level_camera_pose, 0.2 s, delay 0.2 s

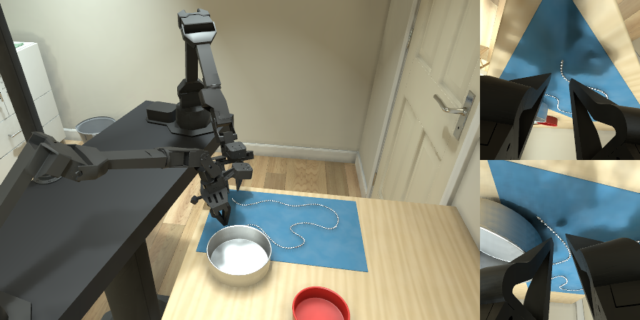R -42 660 719, 29 96 -4, -27 12 95, 17. L -22 658 853, 16 89 -43, 93 1 37, 25. Camera 1484, 0 55 84, 100 0 0
R489665430529596496473512595017 L495665463516589457593501537025

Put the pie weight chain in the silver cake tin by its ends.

R490667429529596497472511595017 L495667463516589457592501538026
